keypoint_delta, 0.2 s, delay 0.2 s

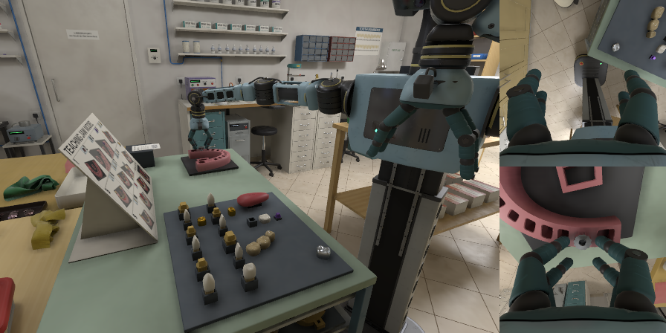R -227 353 1147, -1 100 7, -97 0 -23, 34, tips 19 -25 131, 19 25 131, -19 23 131, -19 -23 131. L 275 138 392, 0 100 0, -69 0 72, 112, tips 19 66 131, 19 -66 131, -19 -66 131, -19 66 131. Base. Camera 418, 0 37 93, 100 0 0

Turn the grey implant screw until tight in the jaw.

R493500495471500530511501458t500499500i500500500m500501500r500499500 L500500500500500500500500500 B500500500
